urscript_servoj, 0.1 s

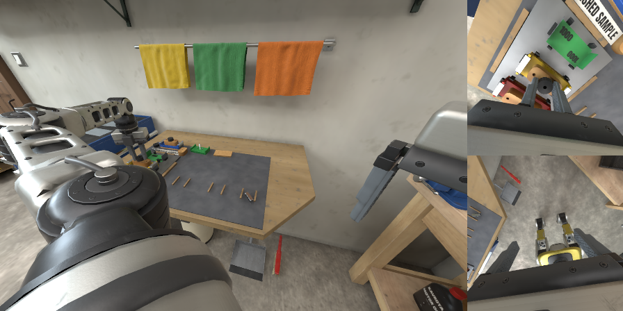R joints 120 10 -78 104 -57 98 -81, 278 29 281, 0 0 -100, 0 -100 0, 110. L joints 82 117 -91 60 97 -84 9, 72 751 75, 1 1 -100, 92 -39 1, 28. Torso joints 416. Base. Head 56 32. Camera 90 74 430, 47 70 -54, 83 -56 0
servoj([2.0896, 0.1732, -1.3691, 1.8066, -1.0003, 1.7082, -1.4145]) # right
rq_move(0) # right
servoj([1.4296, 2.0449, -1.5838, 1.0440, 1.7005, -1.4744, 0.1628]) # left
rq_move(190) # left
set_torso([0.416])
set_base([0.000, 0.000, 0.0000])
set_head([0.9767, 0.5658])

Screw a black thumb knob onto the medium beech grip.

servoj([2.0902, 0.1723, -1.3689, 1.8060, -1.0000, 1.7083, -1.4140]) # right
servoj([1.4405, 2.0339, -1.5881, 1.0251, 1.6961, -1.4888, -0.3334]) # left
rq_move(203) # left
set_base([0.000, 0.000, -0.0003])
